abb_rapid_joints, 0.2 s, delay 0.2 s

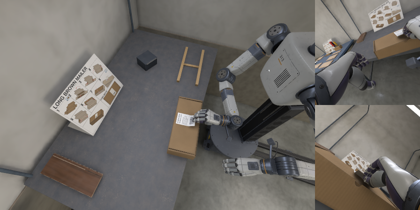R joints 40 -7 -90 80 -55 -100 87, 525 127 102, 82 -21 -53, 53 -5 85, 0, tips 15 41 124, 21 53 125, 4 51 125, -12 48 121, -27 50 109. L joints -34 38 39 136 58 -60 8, 388 380 132, 25 -18 -95, -97 0 -26, 59, tips 16 -9 124, 21 -84 126, 4 -83 125, -13 -84 122, -27 -86 109. Torso joints 698. Base. Camera 757 527 982, -1 -50 -86, -100 4 0
T_ROB_R: MoveAbsJ [39.7,-7.3,-89.6,80.5,-55.2,-99.7,86.8], vmax, fine, tool0;
T_ROB_R: g_MoveTo 0.0;
T_ROB_R: Set_thumb [15.4,41.2,123.8];
T_ROB_R: Set_index [20.8,53.4,124.9];
T_ROB_R: Set_middle [3.9,51.4,124.7];
T_ROB_R: Set_ring [-12.3,48.3,121.3];
T_ROB_R: Set_little [-27.1,49.7,109.2];
T_ROB_L: MoveAbsJ [-33.9,38.5,38.7,135.8,57.9,-60.0,8.4], vmax, fine, tool0;
T_ROB_L: g_MoveTo 59.1;
T_ROB_L: Set_thumb [15.5,-9.4,124.5];
T_ROB_L: Set_index [20.8,-83.6,125.5];
T_ROB_L: Set_middle [3.7,-83.4,125.1];
T_ROB_L: Set_ring [-12.7,-83.8,121.9];
T_ROB_L: Set_little [-27.2,-85.9,109.4];
Set_torso [697.8];
Set_base [0.0,0.0,0.0];

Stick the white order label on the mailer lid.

T_ROB_R: MoveAbsJ [39.5,-7.7,-89.8,80.5,-55.4,-100.0,86.5], vmax, fine, tool0;
T_ROB_R: Set_thumb [15.9,48.7,121.3];
T_ROB_R: Set_index [20.8,48.8,122.9];
T_ROB_R: Set_middle [4.5,47.9,122.6];
T_ROB_R: Set_ring [-11.9,47.5,120.4];
T_ROB_R: Set_little [-27.2,49.6,109.2];
T_ROB_L: MoveAbsJ [-34.0,38.4,38.8,135.8,58.0,-60.0,8.3], vmax, fine, tool0;
T_ROB_L: g_MoveTo 59.3;
T_ROB_L: Set_thumb [15.4,-9.4,124.5];
T_ROB_L: Set_middle [3.7,-83.3,124.9];
T_ROB_L: Set_ring [-12.6,-83.6,121.9];
T_ROB_L: Set_little [-27.3,-86.0,109.4];
